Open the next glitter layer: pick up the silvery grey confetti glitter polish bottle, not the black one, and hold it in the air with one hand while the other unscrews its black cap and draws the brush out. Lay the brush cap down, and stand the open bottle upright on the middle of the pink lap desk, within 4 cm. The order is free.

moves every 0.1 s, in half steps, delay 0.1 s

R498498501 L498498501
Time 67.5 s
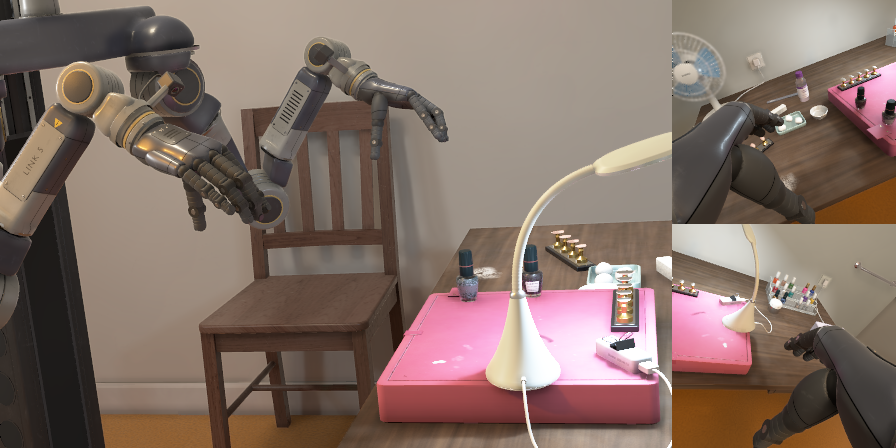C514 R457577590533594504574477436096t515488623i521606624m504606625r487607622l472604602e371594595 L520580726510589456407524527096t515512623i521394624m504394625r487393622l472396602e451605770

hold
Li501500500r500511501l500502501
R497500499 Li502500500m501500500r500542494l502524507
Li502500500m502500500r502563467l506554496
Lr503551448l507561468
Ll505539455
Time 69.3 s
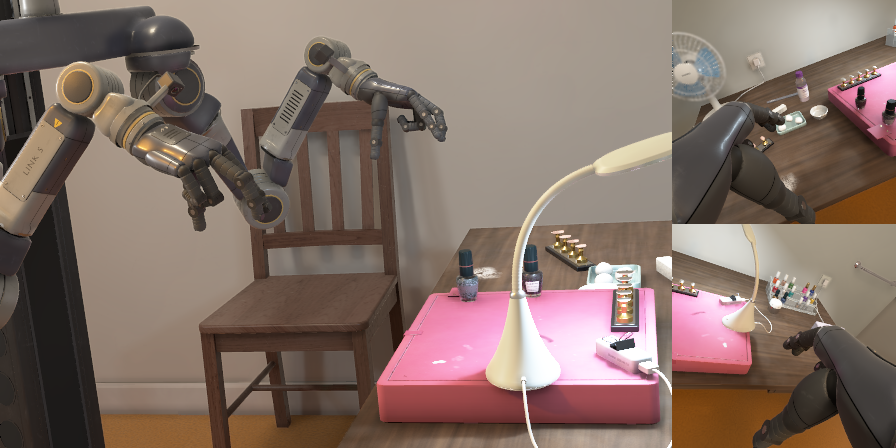C514 R457577590533594504574477436096t515488623i523606624m506606625r490539571l479538566e371594595 L520580726510589456407524527096t515512623i523394624m506394625r490460566l479461560e451605770

R496500506504502498500t500509501i500488501m500491500 L499504489497496499500t500491501i501512501m500509500
R494500514506504495500t500511501i500486501m500488500 L500514473491488500500t500488501i500514501m500512500
R492502524509508491500t500515501i500488500m500488500 L500526451485480501500t500486501i500512500m500512500
R489504532514510488500t500512500i500490499m500488500 L500538430481470503500t500489500i500509499m500512500
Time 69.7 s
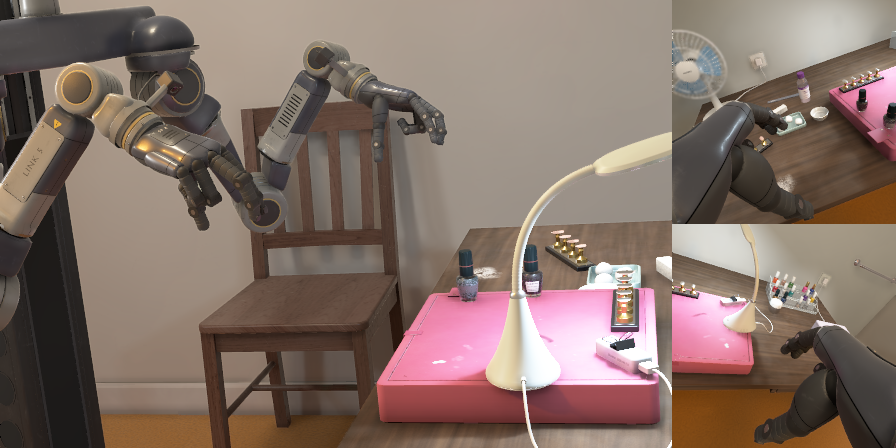C514 R457577592535594506572477435086t515495624i523594626m506599625r490540567l478539560e371596596 L521581723512588453406524522086t515504624i524406626m506402625r490460566l479461560e450608767

R488506542520514486500t500513500i500489500m500488500 L500544417477464503500t500496500i500504500m500505500
R487508549523516484500t500514500i500488500m500488500 L499548411474462502500t500495500i500504500m500505500
R485508555525516483500t500513500i500488500m500488500 L499550411474462502500t500495500m500501500l500500499
R484508557527518482500t500510500i500488500m500488500 L501550410474460502500t501486500i500506500m500505500r500500498l500500498
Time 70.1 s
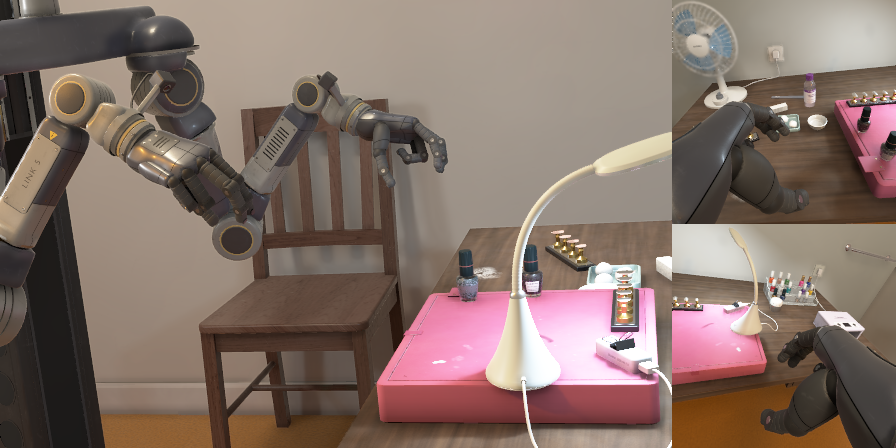C514 R455578599544589513564479426060t515509624i523583625m506585625r490540567l478539560e371602603 L522589708521581445403524498068t515495624i524413625m506411625r490460566l479461560e438617752

R484508557527518482500t500508500i500495500m500489500 L501550410472460503500t500495500i500503500m500503500r500500499l500500499
R486510556524518481500t500502500i500496500m500495500 L501550410472460503500t500502500i500499500m501502500l500500501
R486510556524516481500t500503500m500497500 L502550411474460502500r500500501l500500501
R488508556523516484500t500502499i500497499m500498499r500500499l501500499 L501550410474460502500
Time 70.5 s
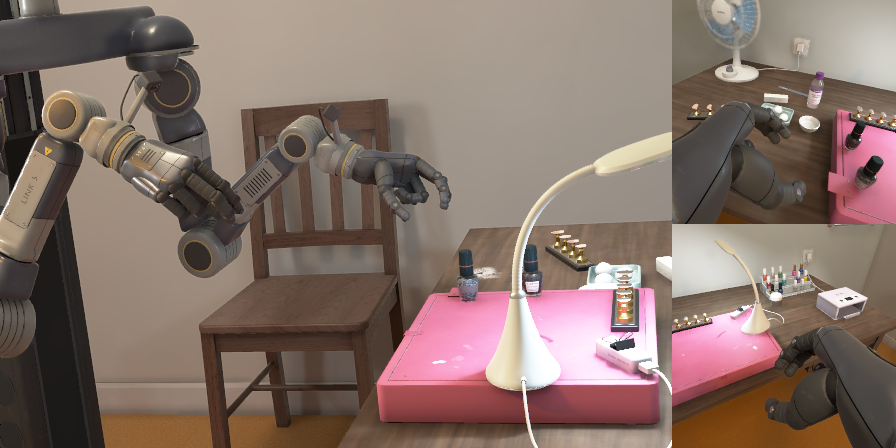C514 R452580613560577523549488414034t515522624i523571625m506570625r490540567l478539560e369611615 L523601685538568437409516462056t515487624i524417625m506415625r490460565l479461559e428620742

R489506548521514485500t501512498i500493499m500493498r500500497l501501498 L501546414474462502500t500502500
R489506539518512486500t500503500i500498500m500498500r500500499l500500499 L502542420476464501500e569486481
R490506530513510491500t501509498i500496499m500496499r500501498l500500498e484514535 L503530436479470499500
R495504521508506494500t499495501i500504501m500504501r500500501l500500501 L502520456485480501500
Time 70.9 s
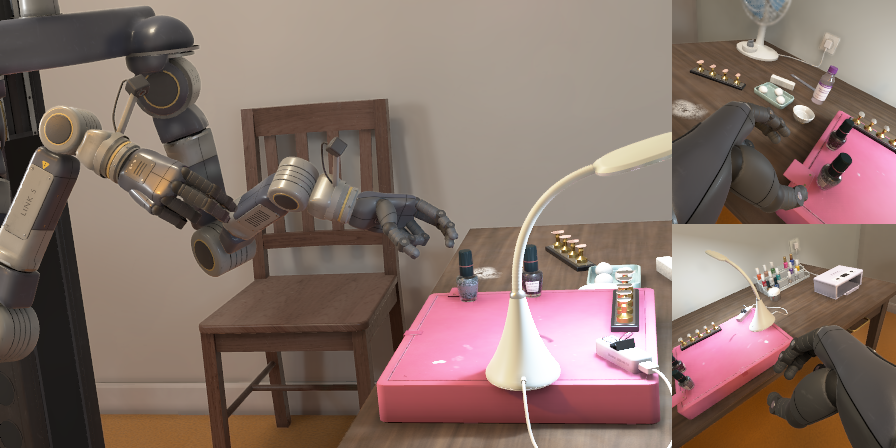C514 R450581624571565527538497408021t516529623i523565625m506566624r490540565l479539559e365617628 L524612665555557439423505436061t515491624i524415625m507415625r490460566l479461560e437619739

R497502513504502495500 L499510476492490502500
L499502494496496500500
R497498504r500500501
Rt500499500
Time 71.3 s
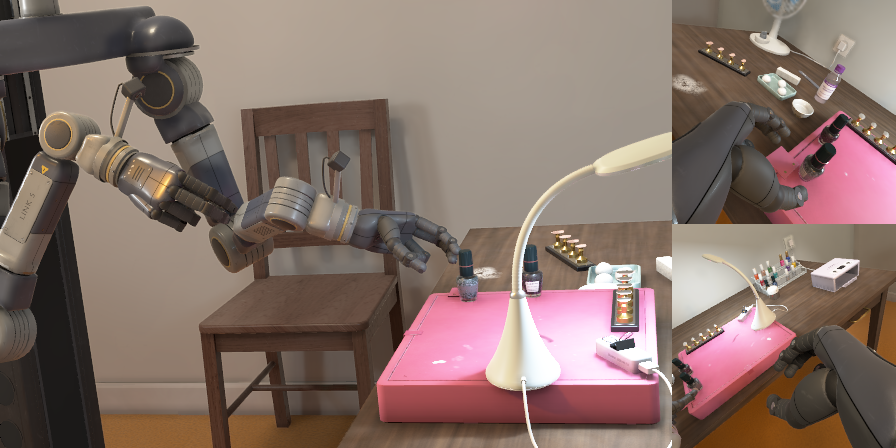C514 R450581627574561528535500406029t515525624i523569626m506569625r490540566l478539559e363618632 L524615659561553441430500429061t515491625i524415625m507415625r490460566l479461560e443617735

hold
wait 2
L496498502
hold
hold
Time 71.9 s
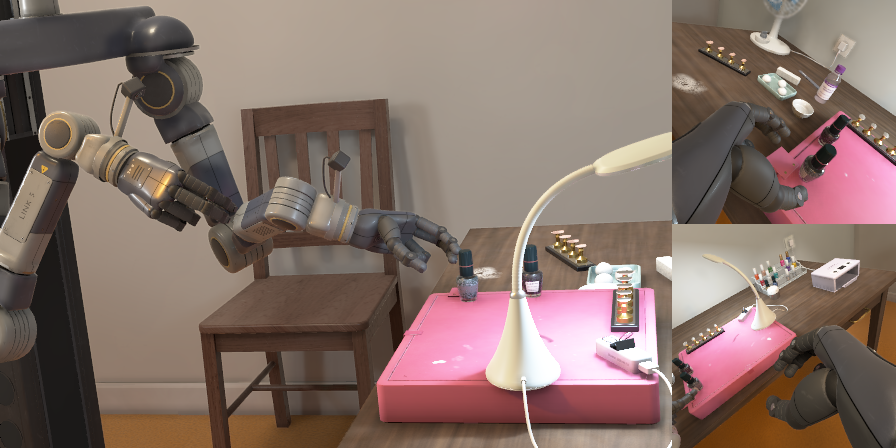C514 R450581627574561528536500407030t515524624i523569626m506570625r490540566l478539560e364618631 L524615659561553440430500429061t515491625i524415625m507415625r490460566l479461560e443617736

L500500500
L509508491
L517514480
L520516474
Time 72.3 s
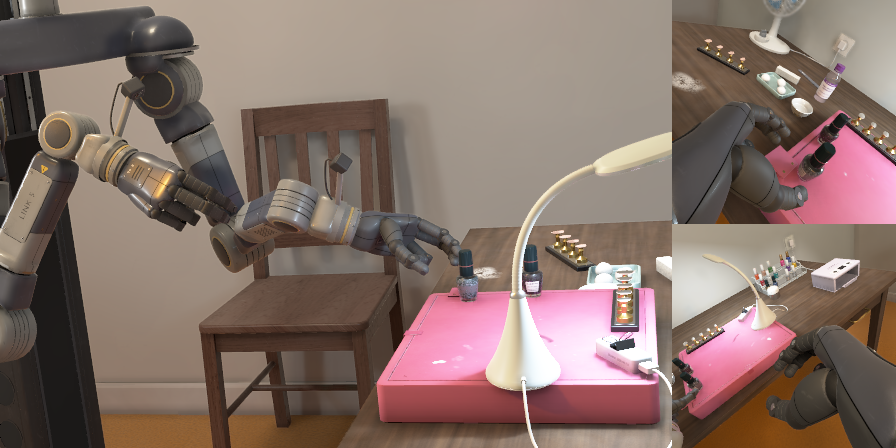C514 R450581627574561528536500407030t515524624i523569626m506570625r490540566l478539560e364618631 L526616658561553440430500429061t515491625i524415625m507415625r490460566l479461560e444617735

L520518474501500502500
L520518478
L518516482
L515512486
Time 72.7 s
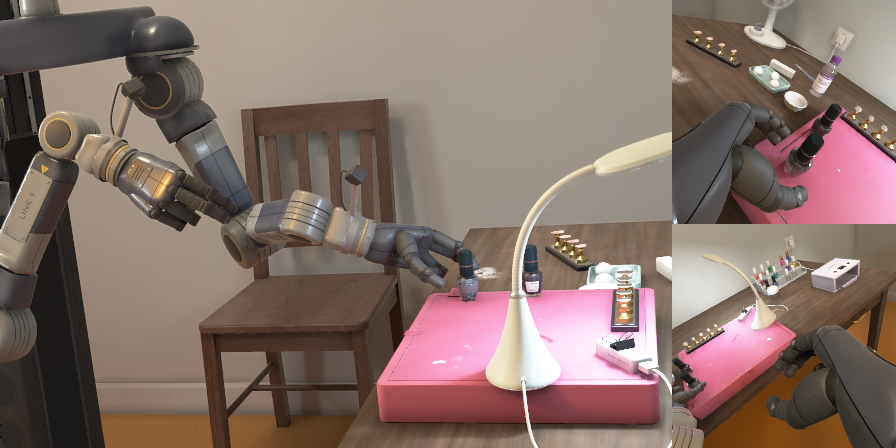C514 R450581627574561528536500407030t515524624i523569626m506570625r490540566l478539560e364618631 L530620652560553441430500428061t515491625i524415625m507415625r490460566l479461560e449615732

L512510487
L506506495
L502500499
hold
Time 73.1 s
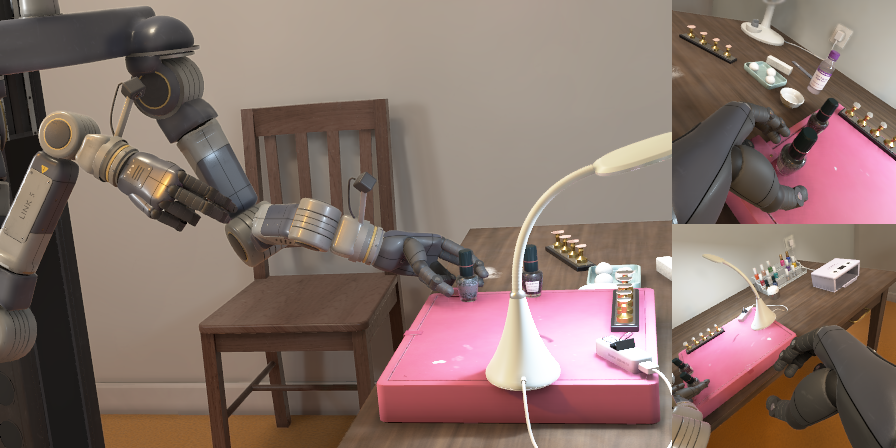C514 R450581627574561528536500407030t515524624i523569626m506570625r490540566l478539560e364618631 L533622650560553441430500429061t515491625i524415625m507415625r490460566l479461560e452613730

hold
Lt500496500i500504500m500504500
Lt500488500i500512500m500512500
Li500512500m500512500
Lt500489500i500512500m500512500
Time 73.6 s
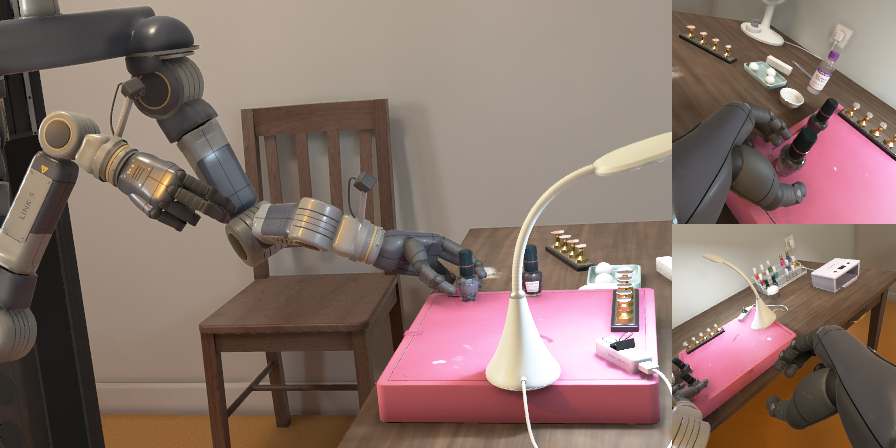C514 R450581627574561528536500407030t515524624i523569626m506570625r490540566l478539560e364618631 L533622650560553441430500429047t515485625i524422626m507423625r490460566l479461560e452613730

Lt500490500i500512500m500512500
Lt500490500i500512500m500512500
Lt500489500i500506500m500506500
Lt500495499i499504499m499502499
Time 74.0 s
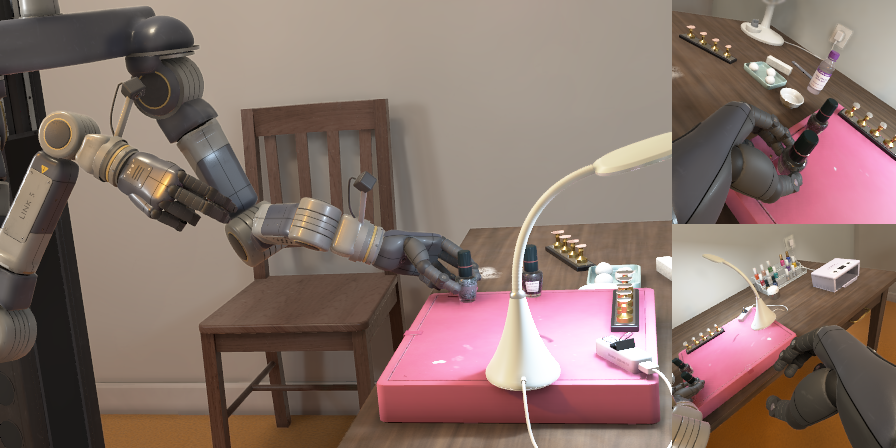C514 R450581627574561528536500407030t515524624i523569626m506570625r490540566l478539560e364618631 L533622650560553441430500429026t515476625i524434626m507436626r490460566l479461560e452613730

Lt502482494i498509497m499507496r500500498l500499498
Lt503471489i497516494m499514493r500500497l501500497
L496496502t504467487i498518494m499515493l501500497
R503500505 L485484501i498520493m499516493r500500497l501500497
